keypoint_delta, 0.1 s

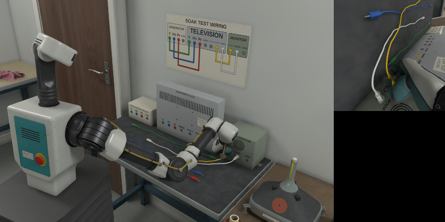R 294 885 1295, 59 75 31, -76 37 53, 0, tips 19 38 104, 19 57 108, 6 46 62, -10 44 56, -22 42 51. Base. Camera 1703, 0 44 90, 100 0 0

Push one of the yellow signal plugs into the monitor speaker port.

R492502515524480486526486484t502522486i504478483m500500500r500500499l500500500 B500500500
